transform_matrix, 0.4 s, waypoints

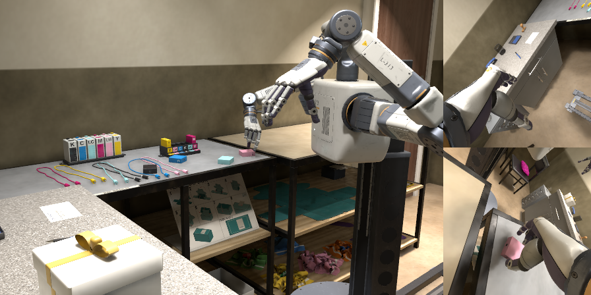R 256 -471 40, 20 2 -98, -8 100 0, 44, tips 15 7 124, 15 87 125, 6 44 74, -10 40 66, -21 39 60. L 420 460 315, 0 0 -100, -100 0 0, 96, tips 15 12 123, 21 -106 124, 4 -106 125, -13 -107 122, -28 -104 102. Base. Camera 753 1340 458, -19 -96 -22, -98 19 0
right matrix: -0.977 -0.076 0.199 0.256 -0.074 0.997 0.019 -0.471 -0.200 0.004 -0.980 0.040; gripper: 0.044; thumb: 0.015 0.007 0.124; index: 0.015 0.087 0.125; middle: 0.006 0.044 0.074; ring: -0.010 0.040 0.066; little: -0.021 0.039 0.060
left matrix: 0.001 -1.000 0.000 0.420 -1.000 -0.001 -0.001 0.460 0.001 0.000 -1.000 0.315; gripper: 0.096; thumb: 0.015 0.012 0.123; index: 0.021 -0.106 0.124; middle: 0.004 -0.106 0.125; ring: -0.013 -0.107 0.122; little: -0.028 -0.104 0.102
base: 0.000 0.000 0.000

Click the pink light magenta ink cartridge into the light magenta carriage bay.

right matrix: -0.977 -0.076 0.199 0.258 -0.074 0.997 0.018 -0.471 -0.199 0.003 -0.980 0.018; thumb: 0.015 0.006 0.124; middle: 0.007 0.044 0.074; ring: -0.010 0.041 0.066; little: -0.021 0.039 0.059
left matrix: 0.001 -1.000 -0.001 0.421 -1.000 -0.001 0.000 0.460 0.000 0.001 -1.000 0.315
